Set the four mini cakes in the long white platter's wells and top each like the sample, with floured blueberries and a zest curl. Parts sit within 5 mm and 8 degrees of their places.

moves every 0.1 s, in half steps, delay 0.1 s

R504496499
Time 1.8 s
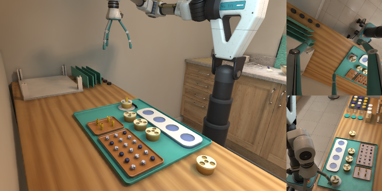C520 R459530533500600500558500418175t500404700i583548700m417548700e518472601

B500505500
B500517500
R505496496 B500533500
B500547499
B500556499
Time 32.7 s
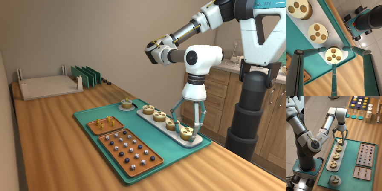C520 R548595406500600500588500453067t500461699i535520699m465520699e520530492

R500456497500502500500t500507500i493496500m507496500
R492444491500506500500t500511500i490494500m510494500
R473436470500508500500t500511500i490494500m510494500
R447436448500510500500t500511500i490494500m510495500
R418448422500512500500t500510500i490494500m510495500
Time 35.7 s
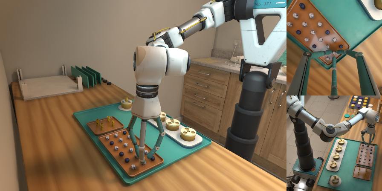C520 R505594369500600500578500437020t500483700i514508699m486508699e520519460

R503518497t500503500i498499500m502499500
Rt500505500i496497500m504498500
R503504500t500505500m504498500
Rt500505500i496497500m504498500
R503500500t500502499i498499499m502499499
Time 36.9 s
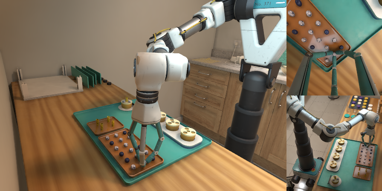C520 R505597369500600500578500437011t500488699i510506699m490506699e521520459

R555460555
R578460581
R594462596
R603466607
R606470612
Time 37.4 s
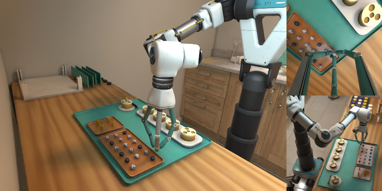C520 R516591379499600500578500437011t500488699i510506699m490506699e518522471

R609474612
R610478609e495514586
R603484604i495497498m504496498
R594488594
R572496573
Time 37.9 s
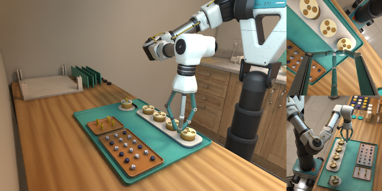C520 R538586402499600499578500437011t500488699i510506699m490506699e517526489

R554500551
R531502529
hold
hold
hold
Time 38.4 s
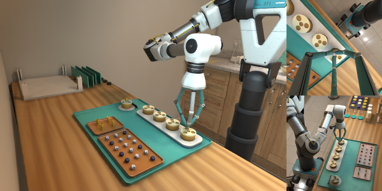C520 R547586410500600500578500437011t500488699i510506699m490506699e518528496

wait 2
R503504497
R502510496
R502514496t500503499m505498498
R503512497i497498499m504498499
R503508497t500501500i499499500m501499500
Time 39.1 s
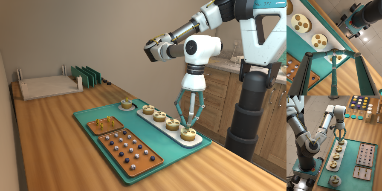C520 R547588410500600500578500437011t500488699i510506699m490506699e518528496

Rt500499500i501500500m499500500
R503502500i501501500m499500500
R503500500t500498500i502501500m498501500
Rt500497500i502501500m498501500
Ri502501500m498501500
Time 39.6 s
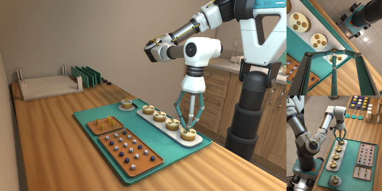C520 R547589410500600500578500437014t500487699i512507700m488507700e519529496

Ri502501500
Rm499501500
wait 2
R498488494
R490480488499500498500
R471476467
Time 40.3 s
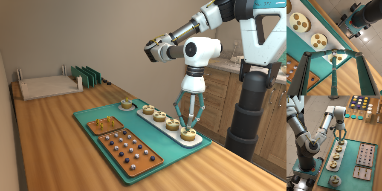C520 R547589410500600500578500437020t500484699i514508700m486508700e519529496

R449478446500502500500
R427486423
R409492407
R401498397500502500500
R397502396
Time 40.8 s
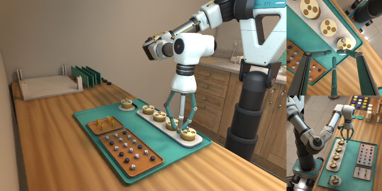C520 R534586398500600500578500437020t500484699i514508700m486508700e517525488

R397506396498502501500
R396510394498502501500
R394512395
R398518397498502501500
R406520406
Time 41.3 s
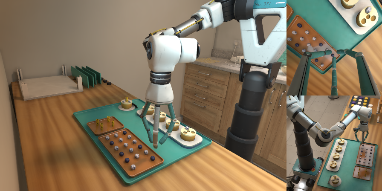C520 R515588380501600501577499436020t500484699i514508700m486508700e517520471

R417524418497504503500
R440526438
R459524459
R480516478
R491508489500500503500
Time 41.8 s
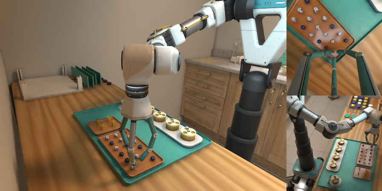C520 R498593364501600500576499435020t500484699i514508700m486508700e521516454

hold
hold
hold
hold
R503508500
R503518500
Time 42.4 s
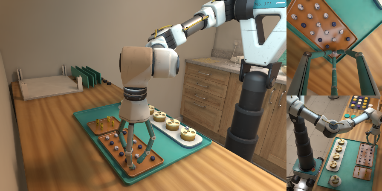C520 R497594363500600500576500435020t500484699i514508700m486508700e522516452

R504522499
R503518497t500503500i497498500m503498500
R503512500t500505500i495497500m505497500
hold
Rt500505500i495497500m505497500
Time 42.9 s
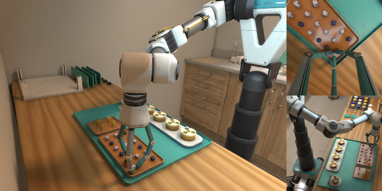C520 R497597363500600500576500435013t500487699i511506700m489506700e523517452

R503500500t500503499i495498498m504497498
Rt500503498i493497497m506496497
Rm507497497
Rt500503499
Rm506498498
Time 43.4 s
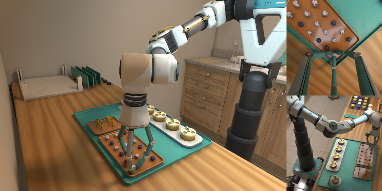C520 R497598363500600500576500435011t500488699i510506700m489506700e523517452

hold
R508490504
R517482512
R538474528500496500500
R561472546500494500500e474510563
R584470566500490500500
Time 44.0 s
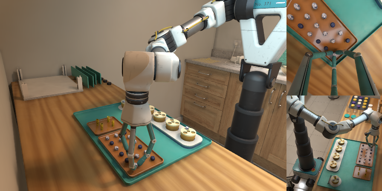C520 R499596365500600500576500435011t500489699i510506700m489506700e522518454

R601470580500488500500
R613470588502488499500
R617472590502488499500
R619474592502488499500
R619476592502488499500
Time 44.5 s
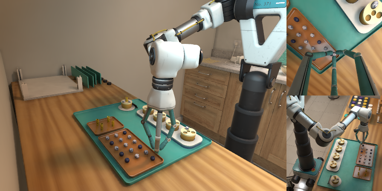C520 R518591379500600499580500441011t500489699i510506700m489506700e518522471

R619478592502488499500
R617478590502488499500
R609482584502488499500
R598486573502488499500
R575494557502490499500
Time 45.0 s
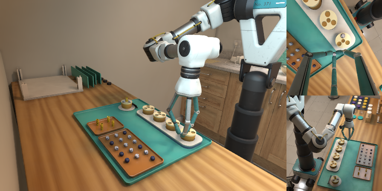C520 R541587396500600499585500447011t500489699i510506700m489506700e518526484

R556498540502492499500
R532502523
hold
hold
hold
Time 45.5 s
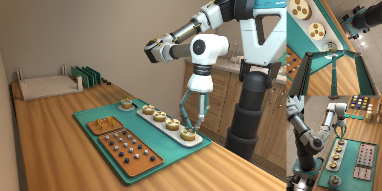C520 R551586404500600500587500452011t500489699i510506700m489506700e519528488

R503498500
Rm507499498
hold
R503504500
R502510499
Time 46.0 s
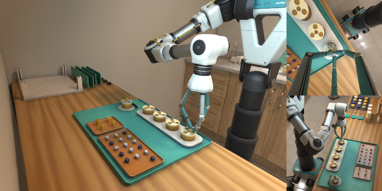C520 R551586404500600500588500452011t500489699i511506700m490507700e519528488

R502514499
R502512499t500501499i495498498m505498498
R503508500t500501500i498499500m502499500
R503504500t500499500i501500500m499500500
R503502500t500499500i501501500m499501500
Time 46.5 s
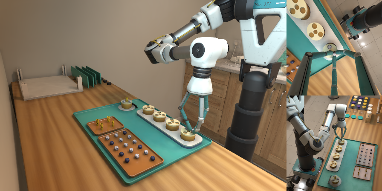C520 R551589404500600500588500452012t500488699i511506700m489507700e519529488

Rt500498500i501501500m498501500
Rt500497500i502501500m498502500
Ri502501500
Rt500498500i502502499m498501499
hold
Rm499500500
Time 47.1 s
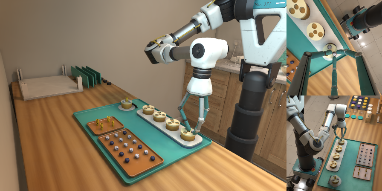C520 R551589404500600500588500452018t500485699i514507700m487509700e519529489

Rt500499500
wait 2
R502488499
R496478495
R475470485
R450472471
R419480455
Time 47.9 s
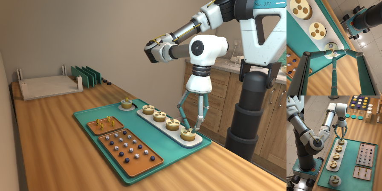C520 R549586403500600500588500452021t500483699i515509699m485509700e519528488

R399494443
R387506437
R383514435
R383520435
R386526436
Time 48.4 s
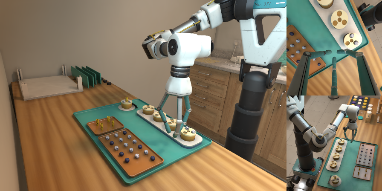C520 R529586392501600500588499452021t500483699i515509699m485509700e516523483

R394528442
R410530450
R433526462
R456520474
R476512486
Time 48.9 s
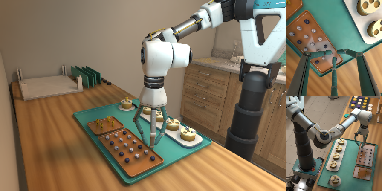C520 R509592383501600500588499452021t500483699i515509699m485509700e516520474

hold
hold
R502500499
hold
hold
R503510500
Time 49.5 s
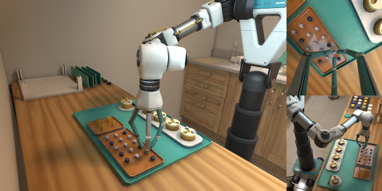C520 R507594381500600500588500452021t500483699i515509699m485509700e516520473

R504520499
R504522499
R503518497t500502501i499499501m502498500
R502510499t500504501i497498501m504497500
Rt500505500i496498500m504497500
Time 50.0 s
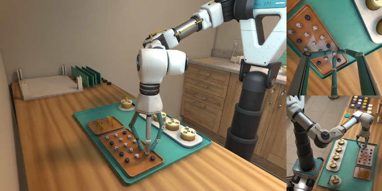C520 R507597381500600500588500452020t500484699i515509699m486508700e517521473

Rt500506500i495497500m505497500
Rt500506500i495497500m505497500
Rt500503498i496497498m504498498
Rt500504498i494496497m506497497
R503500500
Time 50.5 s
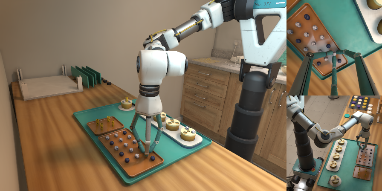C520 R507598381500600500588500452011t500489700i511507701m489506700e517522473

Ri494497498
R504496502m505497498
R508490504
R516480507
R538470521e491492523
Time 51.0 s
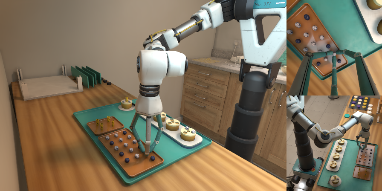C520 R507598381500600500588500452011t500489700i511506700m490506699e517522473

R560464536
R587462553
R604462565
R616462573
R620464575
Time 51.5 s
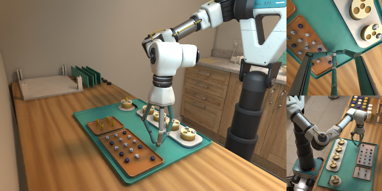C520 R519592388500600500588500452011t500489700i511506700m490506699e516522480

R614470570
R602476562
R578486548
R556494534
R534500519
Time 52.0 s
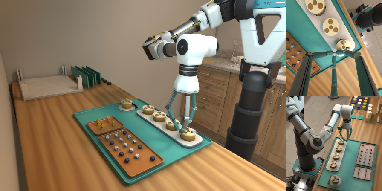C520 R540586401500600499588500452011t500489700i511506700m490506699e517525489

hold
hold
hold
hold
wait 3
R502498499
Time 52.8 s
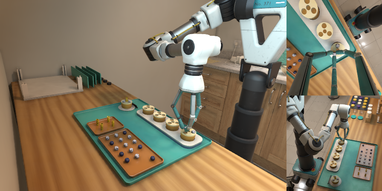C520 R544586403500600500588500452011t500489700i511506700m490506699e517526490

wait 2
R502504499
R499510498
R500514500
R500514500t500503499i495499499m503497499
Rt500501500i498500500m501499500
Rt500499500i501500500m500501500
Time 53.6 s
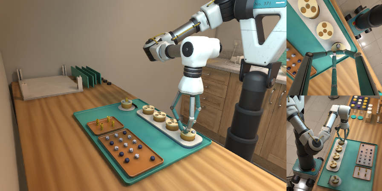C520 R543588403500600500588500452011t500489700i511507700m490506699e518527490

Rt500498500m499501500
Rt500498500i502501500m499501500
Rt500497500i502501500m498501500
Rt500496500i503502500m497501500
Rt500497500i501501500
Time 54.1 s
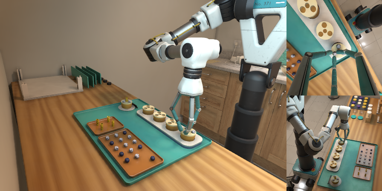C520 R543589403500600500588500452016t500486700i513508700m488507700e518527490

Rt500499500
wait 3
R500488497
R495478494501500502500
R475470479
R451472465
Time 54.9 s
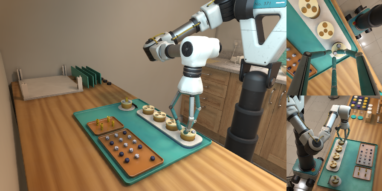C520 R542587403500600500588500452020t500483700i514509700m485508700e517526490

R423482447
R402494433
R391506426
R386514423
R386520423
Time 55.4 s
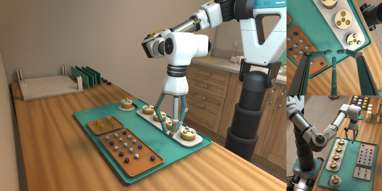C520 R528585394500600501588500452020t500483700i514509700m485508700e515522483

R387524424
R396528432
R411528441
R433526456
R455520470
